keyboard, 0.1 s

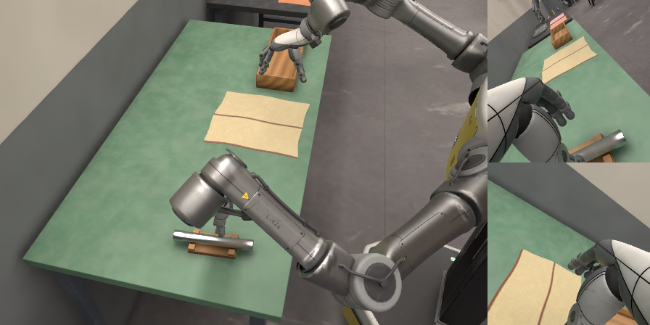R 111 669 1020, 0 100 0, -90 0 44, 104, tips 9 -10 133, 25 112 135, 7 113 135, -11 113 131. L -45 759 574, 6 100 3, -8 4 -100, 52, tips 13 -15 134, 25 -84 136, 6 -82 135, -11 -83 131. Base. Camera 894, 0 71 70, 100 0 0

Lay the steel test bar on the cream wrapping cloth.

L> a8 f10 w3 e1 x7 thumb 0 -1 0 index 0 2 0
